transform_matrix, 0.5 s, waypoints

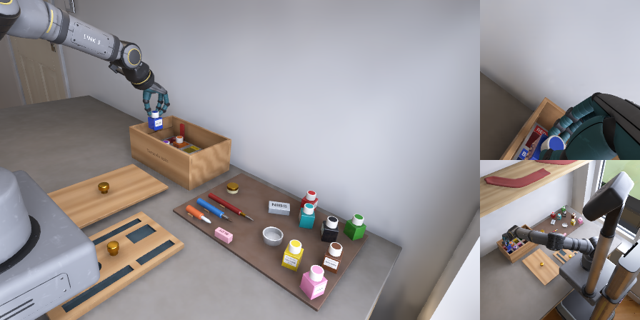R 571 326 152, 1 18 -98, 100 -4 0, 16, tips 13 24 104, 18 51 106, 3 54 105. Base. Camera 47 -443 472, 70 55 -46, 65 -75 9
matrix: 0.038 0.999 0.009 0.571 0.982 -0.039 0.182 0.326 0.182 0.001 -0.983 0.152; gripper: 0.016; thumb: 0.013 0.024 0.104; index: 0.018 0.051 0.106; middle: 0.003 0.054 0.105
base: 0.000 0.000 0.000

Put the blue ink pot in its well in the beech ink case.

matrix: 0.043 0.999 0.011 0.572 0.983 -0.044 0.180 0.326 0.180 0.003 -0.984 0.099; gripper: 0.002; thumb: 0.016 0.039 0.100; index: 0.018 0.040 0.102; middle: 0.004 0.049 0.103
base: -0.001 0.000 0.000
